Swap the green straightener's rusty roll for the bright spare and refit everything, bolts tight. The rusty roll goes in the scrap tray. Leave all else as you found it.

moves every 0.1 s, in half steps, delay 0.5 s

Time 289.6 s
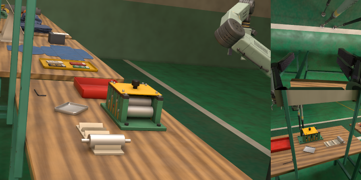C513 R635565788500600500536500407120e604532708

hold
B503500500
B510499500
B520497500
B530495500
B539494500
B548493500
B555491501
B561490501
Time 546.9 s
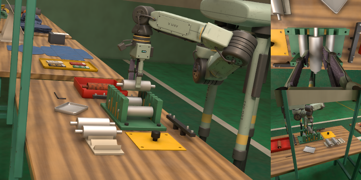C513 R514583659500600499469501595039e594537620

R497498501
R495500501
R497500501
R500500500502502501500
R502500501
R502500501
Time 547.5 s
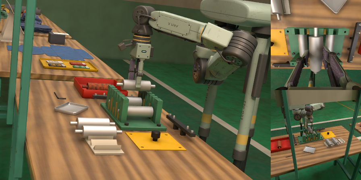C513 R514583659500600499469501595039e594537620

R500498500
R500498500
R500500500
R500500500
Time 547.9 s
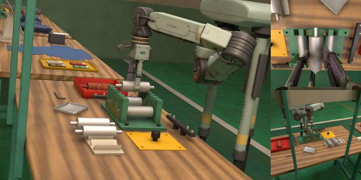C513 R513585659500600500470500595039e594538620

hold
hold
hold
R502512501
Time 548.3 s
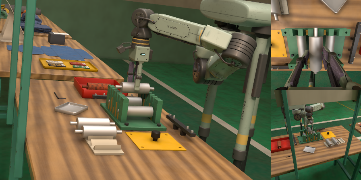C513 R513586659500600500470500595039e594539620

R502532501
R500544500
R500542500
R502540501
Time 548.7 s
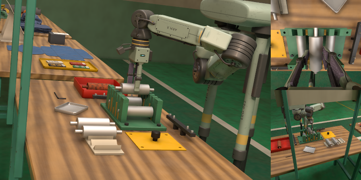C513 R513587659500600500470500595039e594539620

R502536501
R500526500
R500516500
hold
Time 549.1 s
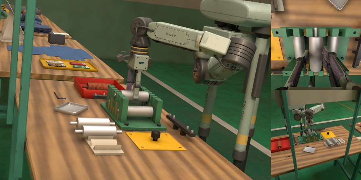C513 R513596659500600500470500595039e594543618

R502502501500500500514
hold
hold
hold
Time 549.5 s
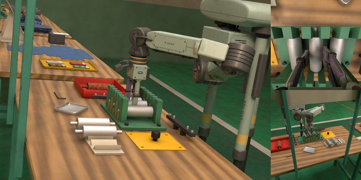C513 R513604659500600500470500595039e594546617

hold
R500500500
hold
hold
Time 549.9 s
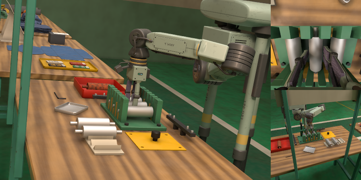C513 R513604659500600500470500595052e594546617

R500478500
R500456500
R500442500
R500442500
R500450500
R498460496
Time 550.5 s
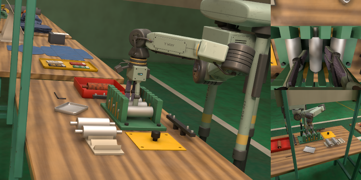C513 R513603659500600500470500595053e594545617

R490468482
R479472464
R464482439500498500500
R450492419
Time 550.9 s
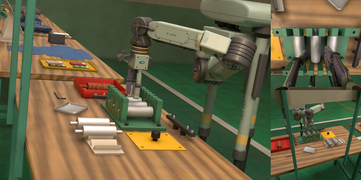C513 R514591659500600500470500595053e594540619

R444498406
R442500402
R444506402498498499500
R445514404
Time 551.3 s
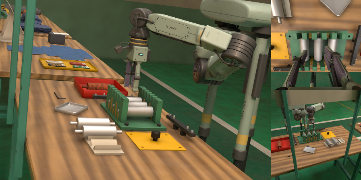C513 R509585651500600500470500595053e593539619

R444528406
R447542410
R451554418
R456556425496498502500
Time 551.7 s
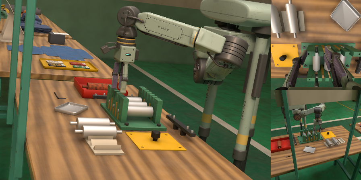C513 R498585632500600501469499595053e585541618

R467548443
R479532462
R488516481499500502500
R495506492
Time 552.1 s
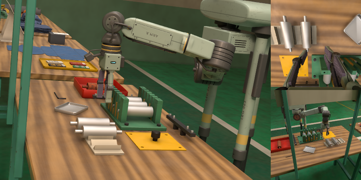C513 R487593613501600501468499595053e575547618

hold
R500500500
hold
hold
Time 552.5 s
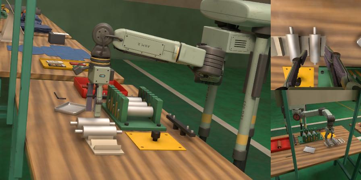C513 R482600604500600500468500595053e570551617

hold
R500518500
R500534500
R500542500
R500536500
R503522499
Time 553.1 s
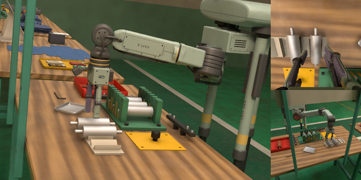C513 R482600604500600500468500595053e570551617

hold
R500500500
R500500500500500500460
R498500499500500500460
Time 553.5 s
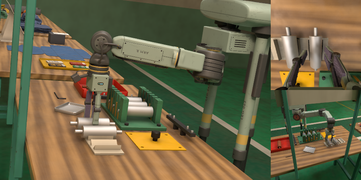C513 R482608604500600500468500595053e571555616

R500500500500500500460
R500500500500500500460
R501500498500500500490
R501500498500500500460
R500500500500500500490
